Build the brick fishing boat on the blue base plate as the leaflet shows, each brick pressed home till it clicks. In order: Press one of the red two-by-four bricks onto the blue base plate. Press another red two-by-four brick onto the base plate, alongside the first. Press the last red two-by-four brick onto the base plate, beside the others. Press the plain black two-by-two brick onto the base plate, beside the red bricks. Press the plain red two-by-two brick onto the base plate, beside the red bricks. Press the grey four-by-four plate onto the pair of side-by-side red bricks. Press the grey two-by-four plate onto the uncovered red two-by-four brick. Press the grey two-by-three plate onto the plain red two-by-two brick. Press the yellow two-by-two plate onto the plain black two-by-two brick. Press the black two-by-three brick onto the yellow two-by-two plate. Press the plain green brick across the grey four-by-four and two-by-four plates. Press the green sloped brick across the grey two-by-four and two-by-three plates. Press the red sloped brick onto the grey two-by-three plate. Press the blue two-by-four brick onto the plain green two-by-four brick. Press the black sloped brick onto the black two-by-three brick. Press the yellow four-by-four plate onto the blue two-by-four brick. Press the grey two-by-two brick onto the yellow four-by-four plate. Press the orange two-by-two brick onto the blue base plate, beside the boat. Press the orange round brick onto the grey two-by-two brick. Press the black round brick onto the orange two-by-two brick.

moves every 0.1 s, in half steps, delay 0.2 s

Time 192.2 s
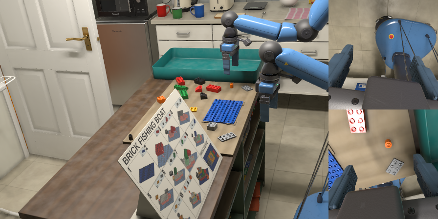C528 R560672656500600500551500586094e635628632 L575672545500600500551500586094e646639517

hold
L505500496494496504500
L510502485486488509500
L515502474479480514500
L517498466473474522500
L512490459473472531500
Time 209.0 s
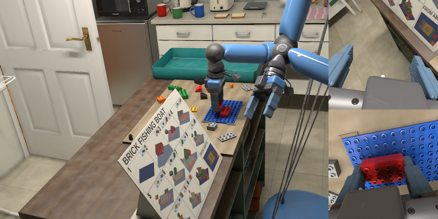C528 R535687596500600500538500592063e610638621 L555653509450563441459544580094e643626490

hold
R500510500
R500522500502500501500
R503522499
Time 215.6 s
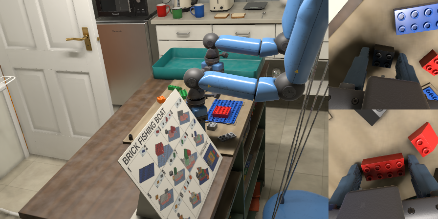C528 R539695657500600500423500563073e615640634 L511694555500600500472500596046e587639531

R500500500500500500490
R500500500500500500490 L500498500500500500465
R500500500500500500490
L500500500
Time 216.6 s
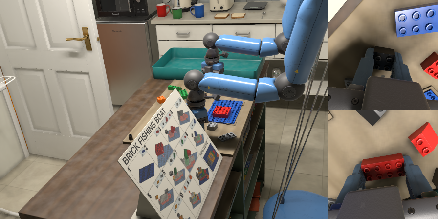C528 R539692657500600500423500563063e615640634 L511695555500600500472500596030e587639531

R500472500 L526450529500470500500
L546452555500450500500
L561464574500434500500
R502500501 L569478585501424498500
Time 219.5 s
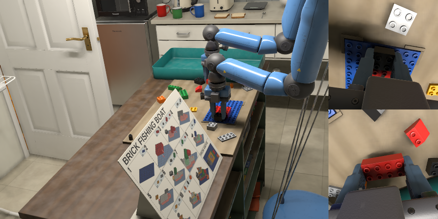C528 R539685657500600500423500563063e615639634 L534692583500600500407500537031e596640533

L501516498
L501510498
hold
L500508500
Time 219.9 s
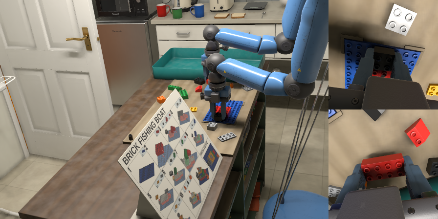C528 R539686657500600500423500563063e615640634 L534692583500600500407500537031e596641533

hold
hold
L500510500
L500516500
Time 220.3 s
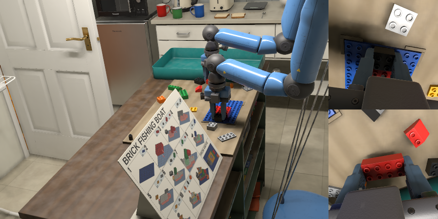C528 R539686657500600500423500563063e615639635 L534693583500600499407500538031e596641533

L500520500
L500524500
L500524500
hold
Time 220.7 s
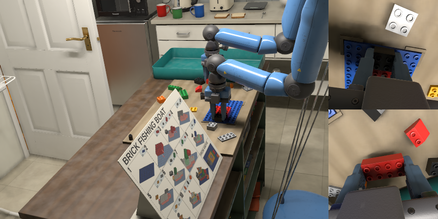C528 R539685657500600500423500563063e615639634 L534693583499600500407499538031e596640533

L500514500
L500506500
L500504500
hold
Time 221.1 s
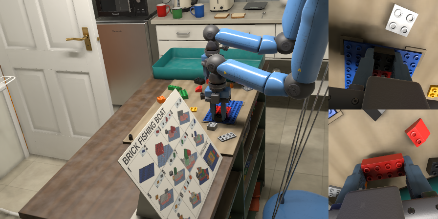C528 R539686657500600500423500563063e615640634 L534693583499600499407500538031e596641533

hold
hold
L500502500
L500500500500500500510
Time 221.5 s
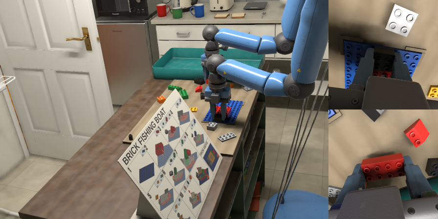C528 R539685657500600500423500563063e615639635 L534693583499600499407500538030e596641533

L500500500500500500509
hold
hold
L499498502503500504500
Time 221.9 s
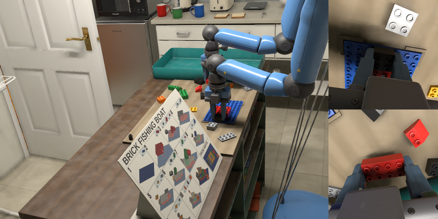C528 R539686657500600500423500563063e615639635 L534693583499600499407500538038e596641533

L495482504514500516500
L493462505526500529500
L495434504521500524500
R502498496 L498412504511500514500
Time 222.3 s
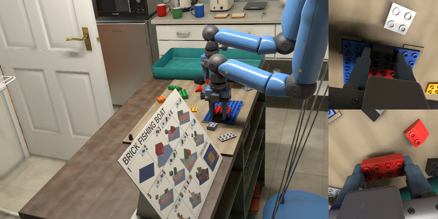C528 R539686657500600500423500563063e615639635 L533691584491599507408489537040e602641528

R502498483500498500500 L496396500505496507500
R503496463500496500500 L490388497505490503538
R504492435500490500500 L480392492505486503500
R507490412498486499500 L465404484506484505500
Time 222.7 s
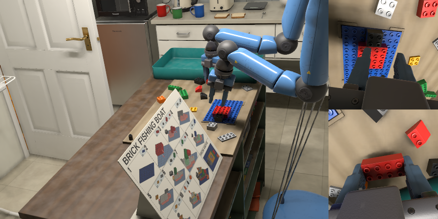C528 R539685654500600500422500563063e616640633 L533670584480597515409476533039e601641529

R510490397498484499500 L447426473506482505500
R510488393499480502500 L433450463504480505500
R510488393497480501500 L416472454499478502500
R509490395498480499500 L401488447498474499500
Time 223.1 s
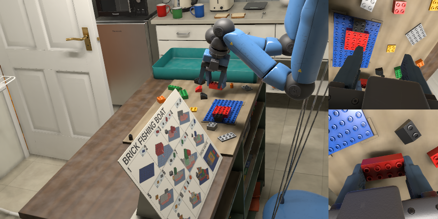C528 R541683634500600500416500554063e620641629 L523651580474595517407471520077e592640534

R508500401498482499500 L394496443498472495500
R506510413498486499500 L393498441497470492500
R505520442497492501500 L392496440499470493500
R503526472497496501500 L392496440498470495500
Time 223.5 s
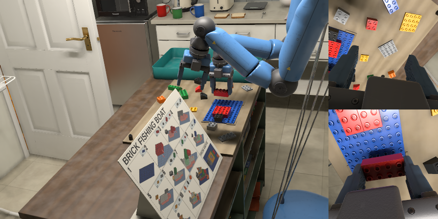C528 R543682612500600500409500541063e620641626 L502648568474596511404474501077e576636536

R502518492 L393496441499472493500
L394498443499472493500
R500500500 L398506445499474493500
L407516450501478494500
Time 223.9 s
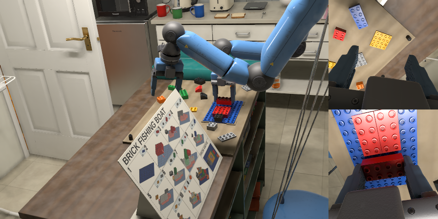C528 R544686606500600499408500538063e621641626 L478648554478597505404480480077e557626535

L426538460501482494500
L448562471501484494500
L472584484498488495500
L491596495498492495500
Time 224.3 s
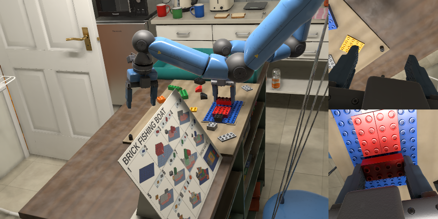C528 R544686606500600499408500538063e621641626 L459654544484599503408486465077e544617532

L501584503499496493500
L503560504499500493500
R500500500 L504532502
hold
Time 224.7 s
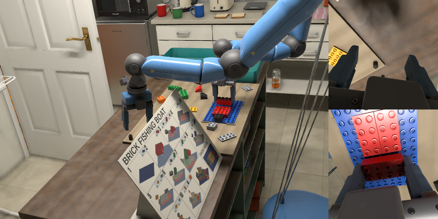C528 R544686606500600499408500538063e621641626 L457672542490599501409491460077e542615532

hold
hold
hold
L499500502
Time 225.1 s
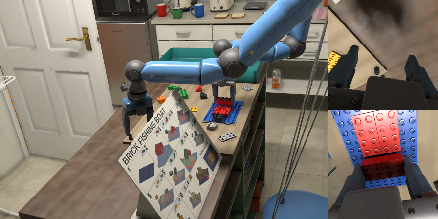C528 R544686606500600499408500538063e621641626 L457675542490600501409491460077e542615532

hold
L499500502
hold
hold
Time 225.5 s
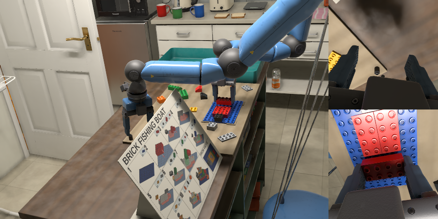C528 R544686606500600499408500538063e621641626 L457675542490600501409491460077e542615532

R501510503500498500500
R501520503
R500522500
R499518497
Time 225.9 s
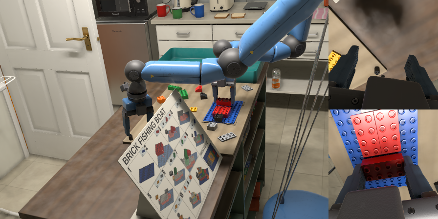C528 R544689606500600499407500538063e621641626 L457675542490600501409491460077e542615532

R499512497
R498506499
R500504500
R500506500
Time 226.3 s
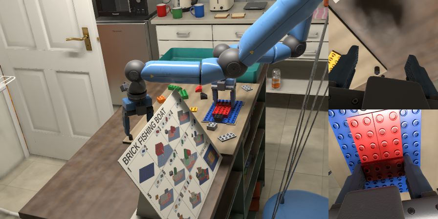C528 R544692606500600499407500538063e621641626 L457675542490600501409491460077e542615532

R502510501
R502514501
R502522501
R502528501500500500500
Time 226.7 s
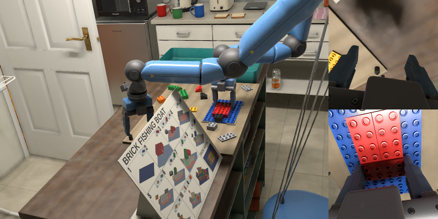C528 R544692606499600499407500538063e621641626 L457675542490600501409491460077e542615532

R502524501
R502522501
R502512501
R502504501
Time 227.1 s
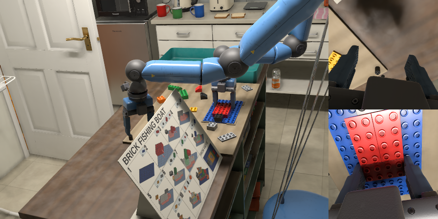C528 R543693606499600499407499538063e621641626 L457675542490599501409491460077e542615532

R502502501
hold
hold
R502502501500500500510
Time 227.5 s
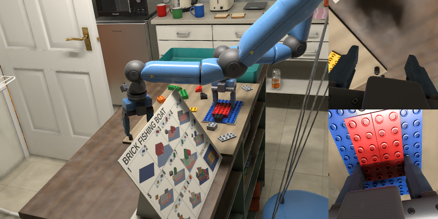C528 R543693606499600499407499538063e621641626 L457675542490600501409491460077e542615532

R502502501500500500509
hold
hold
R500496500
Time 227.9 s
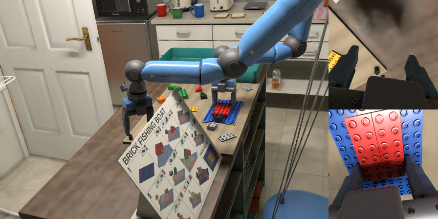C528 R544693606499600499407500538072e622641626 L457675542490600501409491460077e542615532

R501480498
R497464496500498500474
R479460485501496498500
R457462466501494498500
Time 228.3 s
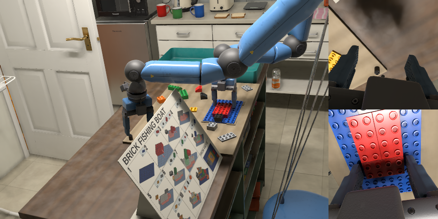C528 R544689606499600499407499537058e621641626 L457675542490600501409491460077e542615532

R431476446500490500500
R410488434500486500500
R402494427500484500500
R405500427500484500500
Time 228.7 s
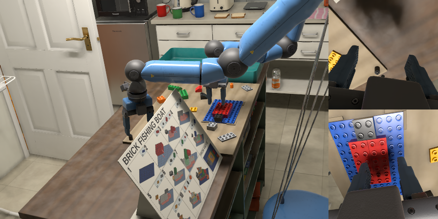C528 R529684595500600500405500530046e605636620 L457675542490600501409491460077e542615532

R409506428500484500500
R416514436500486500500
R440524456499490502500
R468530475499494502500
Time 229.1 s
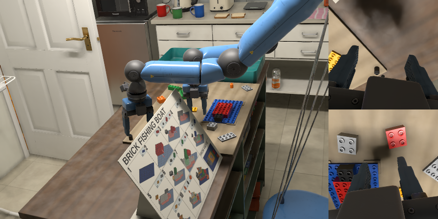C528 R509685579501600500402501519046e583623609 L457675542490600501409491460077e542615532

R488520492
R498506499
hold
hold
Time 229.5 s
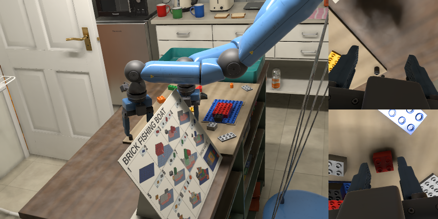C528 R505689576501600500401501516046e577619606 L457675542490600501409491460077e542615532

R500500500
hold
hold
R499500502
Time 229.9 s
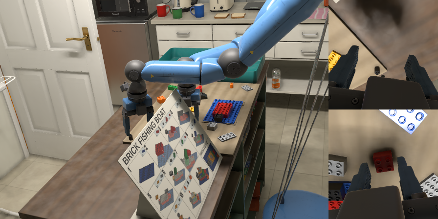C528 R505690576500600500401500516046e578619606 L457675542490600501409491460077e542615532

hold
hold
hold
R502512501
R502522501
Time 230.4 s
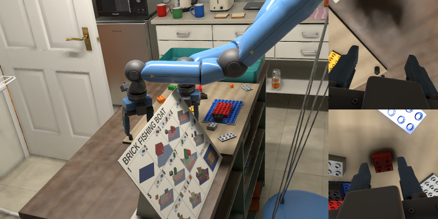C528 R504690576500600500401500516046e578619606 L457675542490600501409491460077e542615532

R502524501
R500518500500500500460
R500510500500500500460
R502502501500500500460
